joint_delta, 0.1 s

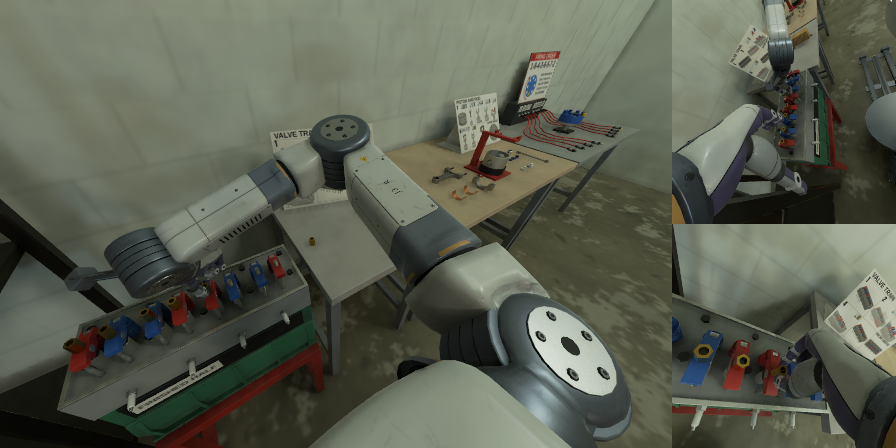R joints 102 16 -105 107 65 -92 117, 522 -18 123, -1 1 -100, 91 -42 -1, 4, tips 14 33 124, 16 59 126, 7 45 63, -10 43 56, -22 42 51. L joints 65 63 -20 112 113 -102 -17, 410 284 320, 1 0 -100, -34 94 0, 96, tips 15 12 123, 21 -106 124, 4 -106 125, -13 -107 122, -28 -104 102. Torso joints 627. Base. Head -40 40. Camera 115 -55 548, 59 -49 -65, -64 -77 0

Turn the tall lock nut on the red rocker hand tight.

R491423504397599378695496t504517494i503482493m500500500r500499500l501500500 L499501501500500501499500 B500500500
